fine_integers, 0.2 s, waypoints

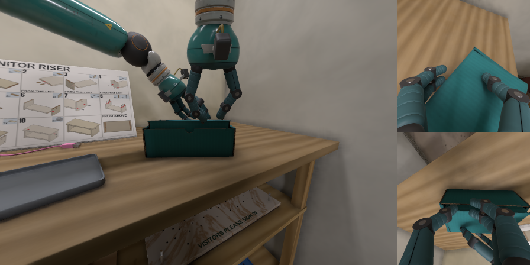R 473 -45 111, 29 -4 -96, -5 100 -5, 21, tips 0 -20 146, 12 19 147, -12 17 146. L 615 -21 88, 26 -64 -72, -82 -54 18, 67, tips 0 43 145, 12 -40 147, -12 -43 147. Base. Head -3 13. Camera 188 -4 135, 97 -5 -23, -5 -100 0
47335,-4531,11093,-775,28481,-662,2087,0,-1992,14585,1151,1923,14658,-1151,1686,14635,61462,-2103,8767,22654,-11155,7645,6741,0,4313,14538,1152,-3970,14699,-1151,-4306,14677,0,0,0,-469,2286

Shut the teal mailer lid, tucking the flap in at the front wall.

46710,-7107,12492,-774,28507,-685,2193,0,-1986,14589,1151,1933,14698,-1152,1818,14699,61217,-2238,8050,22970,-12264,8503,7610,0,4913,14538,1152,-4870,14699,-1151,-4806,14677,-2,2,0,-474,2285
